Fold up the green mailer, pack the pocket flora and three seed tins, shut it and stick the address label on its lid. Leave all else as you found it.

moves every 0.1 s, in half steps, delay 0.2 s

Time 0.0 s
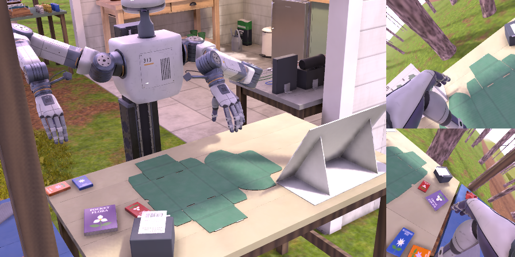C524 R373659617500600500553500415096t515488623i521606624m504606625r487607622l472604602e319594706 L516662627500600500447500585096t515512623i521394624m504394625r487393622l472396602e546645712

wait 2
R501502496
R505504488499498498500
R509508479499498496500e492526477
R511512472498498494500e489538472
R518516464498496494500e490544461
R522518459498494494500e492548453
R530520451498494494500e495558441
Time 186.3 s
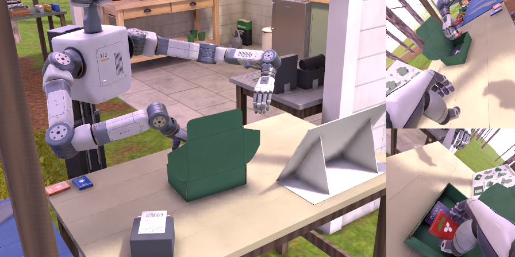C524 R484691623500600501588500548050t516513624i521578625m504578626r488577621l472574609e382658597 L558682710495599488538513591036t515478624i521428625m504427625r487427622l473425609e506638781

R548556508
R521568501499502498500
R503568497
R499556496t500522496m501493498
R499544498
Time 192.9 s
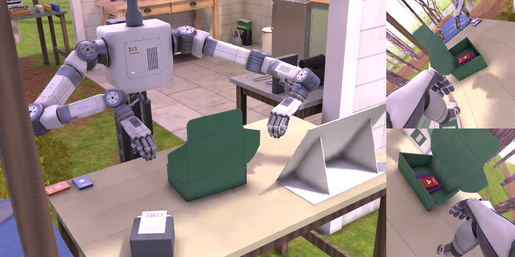C524 R443688631500600500577500436074t515502624i521591626m504592626r487592621l473593608e343660651 L567682648489599492580514558036t515478624i521428625m504427625r487427622l473425609e560638736

R395510493500508500500
R376510491500508500500
R369512489500508500500
R369512489500510500500
R371516490500510500500
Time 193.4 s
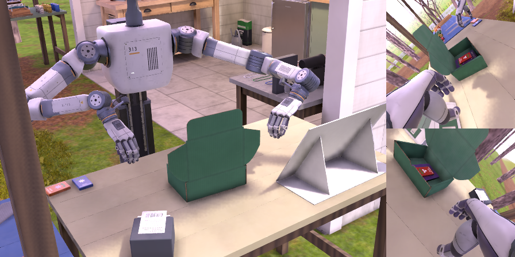C524 R424690629500600500573500432074t515502624i521591626m504592626r487592621l473593608e324649660 L567682648489599492580514558036t515478624i521428625m504427625r487427622l473425609e560638736

R369518491500510500500
R371524488500510500500
R371526488502510499500e494376541
R373528488502508499500
R377526489500508500500
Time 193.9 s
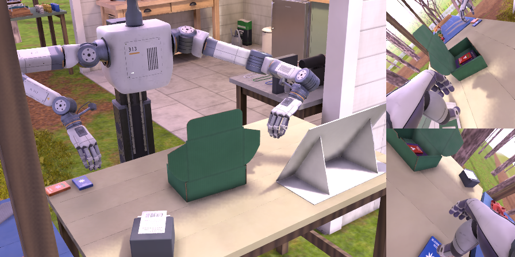C524 R394694627500600499568500427074t515502624i521591626m504592626r487592621l473593608e307608674 L567682648489599492580514558036t515478624i521428625m504427625r487427622l473425609e560638736

R392524491500508500500
R418518495500506500500
R456510497
hold
R498502501
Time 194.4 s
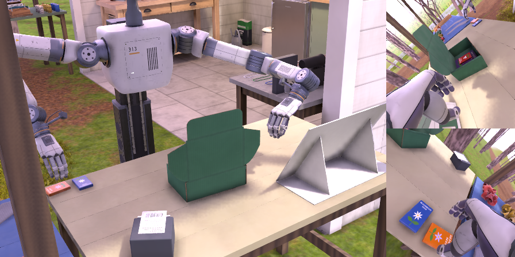C524 R362700625501600500562500422074t515502624i521591626m504592626r487592621l473593608e306592682 L567682648489599492580514558036t515478624i521428625m504427625r487427622l473425609e560638736

hold
R500500500
R500504500
R500526500
R500550500
R500560500500498500500
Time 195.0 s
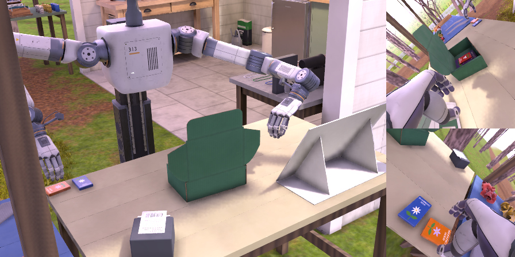C524 R360701625500600500562500422074t515502624i521591626m504592626r487592621l473593608e306592682 L567682648489599492580514558036t515478624i521428625m504427625r487427622l473425609e560638736

R500556500
R501544502
R502534501
R500520500
hold
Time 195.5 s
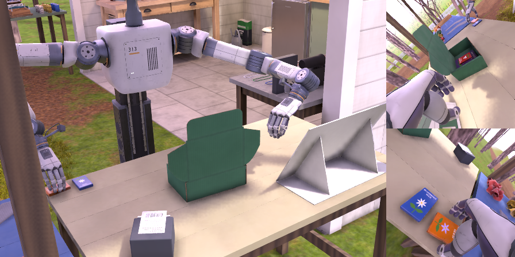C524 R360714625500600500563500422074t515502624i521591626m504592626r487592621l473593608e304605681 L567682648489599492580514558036t515478624i521428625m504427625r487427622l473425609e560638736

hold
hold
Rt500505500i500496500m500495500r500494500l500496501
hold
Rt500505500i500496500m500495500r500494500l500495501
Rt500505500i500496500m500495500r500494500l500493501
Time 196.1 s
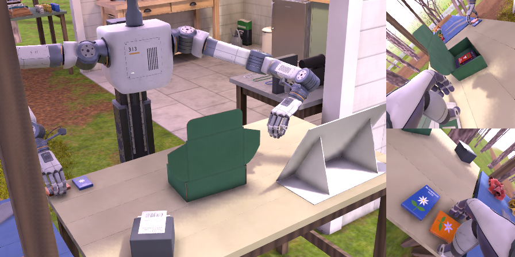C524 R360717625500600500563500422072t515503624i521590626m504591626r488591621l473592608e304608680 L567682648489599492580514558036t515478624i521428625m504427625r487427622l473425609e560638736

Rt500505500i500496500m499495500r500495500
Rt500504500i500496500m499495500r500495500l500495500
Rt500504500i500495500m500495500r500495500l500497500
Rt500504500i500495500m500495500r500495500l500497500
Rt499500500i500495500m500495500r500495500l500496500
